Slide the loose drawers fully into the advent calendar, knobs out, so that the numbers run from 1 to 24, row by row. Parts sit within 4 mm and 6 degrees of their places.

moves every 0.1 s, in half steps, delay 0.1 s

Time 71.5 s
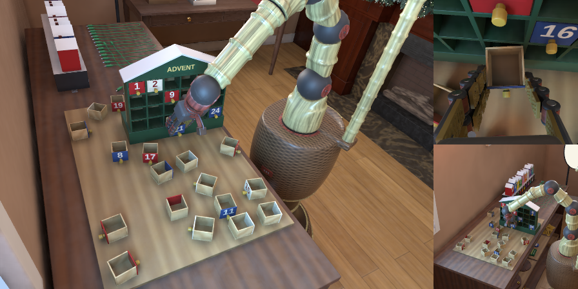C541 R482670469472584546585500553049e569550490

R495494509494508495500
R495494509493508498500
R494494512493508498500
R494494512493508498500
R493494510495508496500
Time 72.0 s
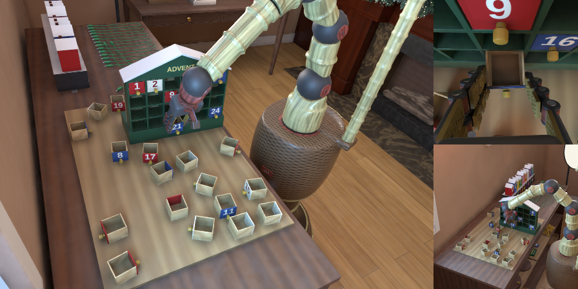C541 R480669471477588542588500548049e567550492

R493492510495508496500
R495492509493506498500
R496494508494504499500
hold
hold
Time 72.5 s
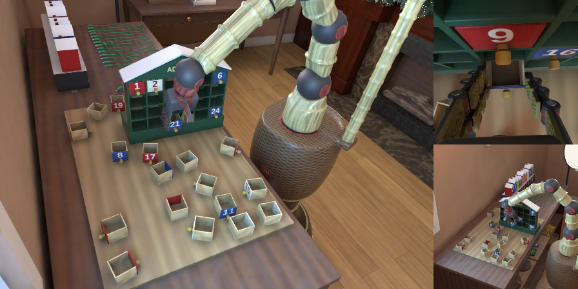C541 R479668473482590539591500542049e566549493

R500496500500500500510
hold
hold
hold
hold
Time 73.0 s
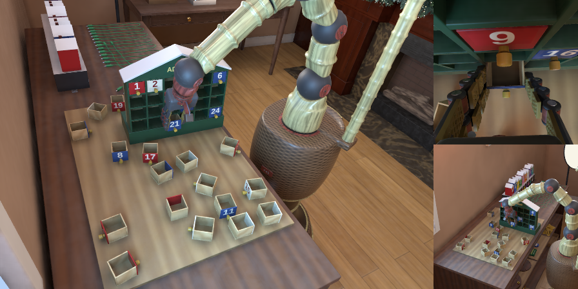C541 R478668473482591538591500542052e566549493

hold
hold
R508498491
R516498475
R522498460
R525498453
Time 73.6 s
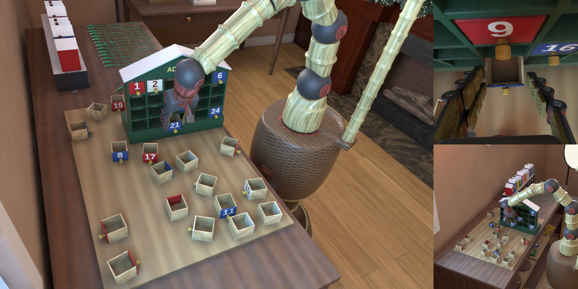C541 R480668471482591538591500542059e566550493

R524500466
R525498486
R523498510
R517496525
R507496535
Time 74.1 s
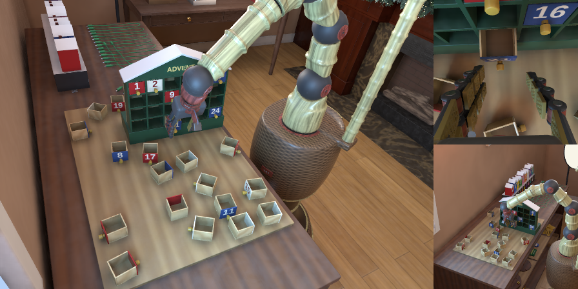C541 R485669464482590539591500542059e568549491

R494496542
R487496543
R485496537
R488496527
R493496518
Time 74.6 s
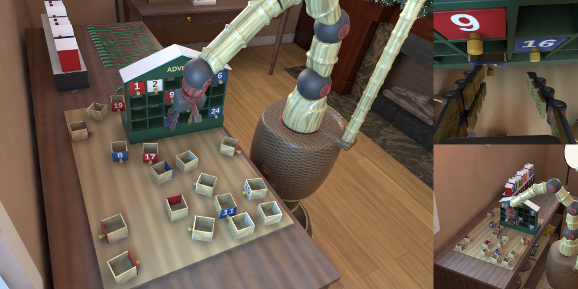C541 R484668474482591538591500542059e569548495

R497496510
R499498506
hold
hold
R503496500
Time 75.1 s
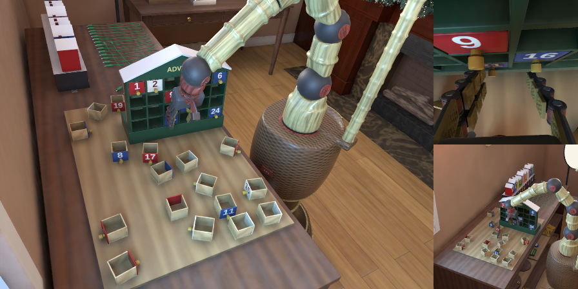C541 R483668476482591538591500543059e569548496

R509496483
R519498463501496502500
R523498452500472500500
R525496453500442500500
R524494462497424500500
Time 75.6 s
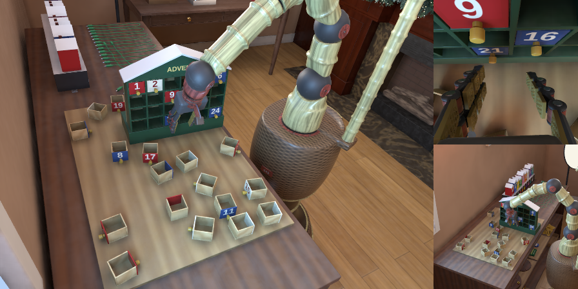C541 R486669469479590537587500549059e571548494

R523494467497418500500
R521496471499416498500
R518496471500416500500
R516496472499418498500
R518494474499418498500
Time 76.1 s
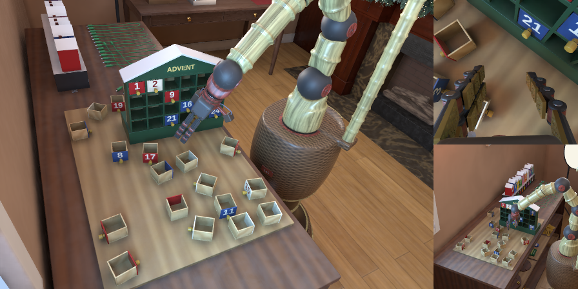C541 R491668460460590515534500594059e584543501

R517494477499424498500
R517496477499432498500
R516498478499438498500
R517500479499442498500
R517498479500446500500
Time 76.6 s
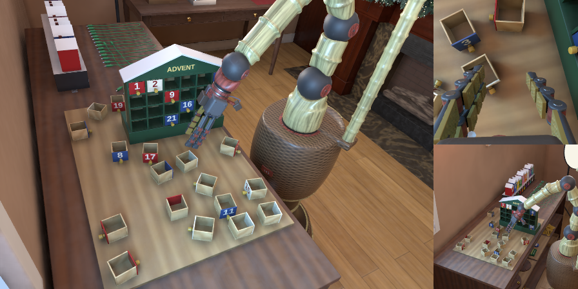C541 R495668453460591488471500596059e590539507

R517502479500452500500
R517508482500460500500
R512510486500472500500
R507506492500486500500
hold
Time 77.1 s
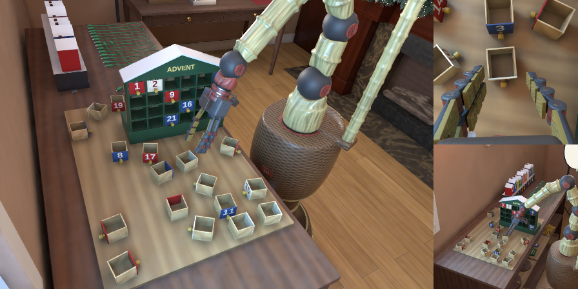C541 R499669448467591474438500578059e589538508

hold
hold
R496506498497498500500
R490518493
R488536491
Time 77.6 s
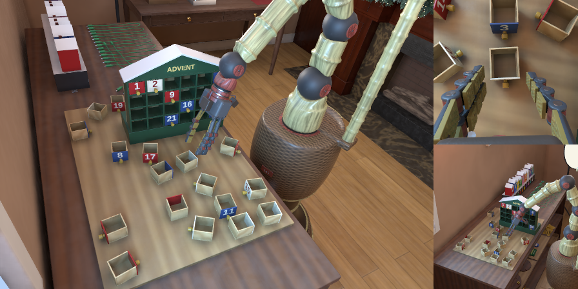C541 R499670448468591473436500577059e588538507

R492546493500498500500
R499546498
R500532500498500501486
R501518502
R501506502500500500500
